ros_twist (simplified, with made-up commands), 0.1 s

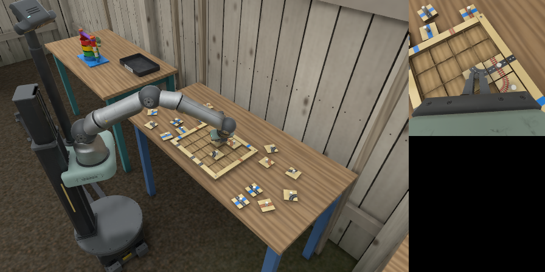R 676 -89 830, 0 57 -82, 100 -1 0, 10. Base. Camera 285 -1169 1809, 22 74 -64, 96 -28 0

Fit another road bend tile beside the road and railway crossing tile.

twist: {linear: {x: 0.002, y: 0.002, z: -0.025}, angular: {x: 0.00, y: 0.00, z: 0.00}}
gripper: {position: 0.000}
cmd_vel: {linear: {x: 0.000, y: 0.000}, angular: {z: 0.00}}
